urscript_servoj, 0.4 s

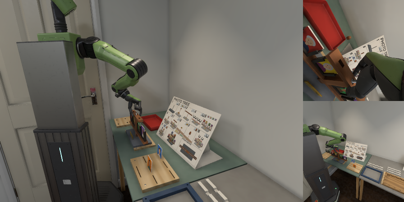R joints -62 54 140 -105 95, 63 -404 178, -52 -16 -84, 42 -90 -9, 21, tips 16 22 125, 14 72 126, 7 44 63, -10 43 56. Torso joints 844. Base. Camera -935 -564 558, 96 6 -28, 5 -100 -3
servoj([-1.0736, 0.9410, 2.4385, -1.8401, 1.6610])
rq_move(198)
set_thumb([0.016, 0.022, 0.125])
set_index([0.014, 0.072, 0.126])
set_middle([0.007, 0.044, 0.063])
set_ring([-0.010, 0.043, 0.056])
set_torso([0.844])
set_base([0.000, 0.000, 0.0000])

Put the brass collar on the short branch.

rq_move(181)
set_thumb([0.016, 0.018, 0.125])
set_index([0.015, 0.076, 0.126])
set_middle([0.007, 0.043, 0.073])
set_ring([-0.010, 0.041, 0.065])
set_base([0.000, 0.000, 0.0001])
